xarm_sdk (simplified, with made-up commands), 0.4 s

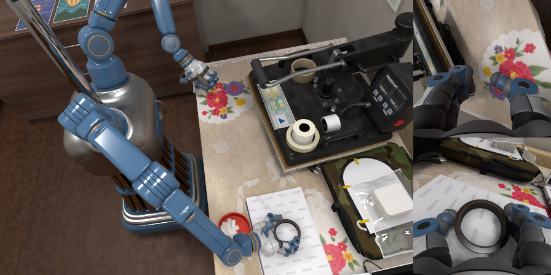R 592 -518 30, 88 24 -41, 31 -94 12, 74, tips 0 -49 116, 15 42 118, -15 53 117. L 414 70 154, 52 -42 -74, -68 33 -66, 24, tips 0 24 116, 15 -22 117, -15 -22 117. Camera 456 -760 1053, -7 54 -84, 98 -10 -15
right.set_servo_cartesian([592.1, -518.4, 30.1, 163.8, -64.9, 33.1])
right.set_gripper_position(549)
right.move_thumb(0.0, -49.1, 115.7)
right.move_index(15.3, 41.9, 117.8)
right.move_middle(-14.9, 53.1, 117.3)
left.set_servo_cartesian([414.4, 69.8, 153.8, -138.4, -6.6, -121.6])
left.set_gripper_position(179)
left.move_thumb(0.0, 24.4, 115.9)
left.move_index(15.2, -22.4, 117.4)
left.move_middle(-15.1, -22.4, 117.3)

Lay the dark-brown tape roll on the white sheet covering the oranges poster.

right.set_servo_cartesian([592.4, -518.4, 29.8, 163.8, -64.9, 33.1])
right.set_gripper_position(544)
right.move_thumb(0.0, -50.1, 115.7)
right.move_index(15.3, 42.8, 117.8)
right.move_middle(-14.4, 53.2, 117.3)
left.set_servo_cartesian([414.6, 70.1, 153.9, -138.5, -6.6, -121.6])
left.set_gripper_position(182)
left.move_thumb(0.0, 24.8, 116.0)
left.move_index(15.3, -22.5, 117.4)
left.move_middle(-14.9, -23.2, 117.7)
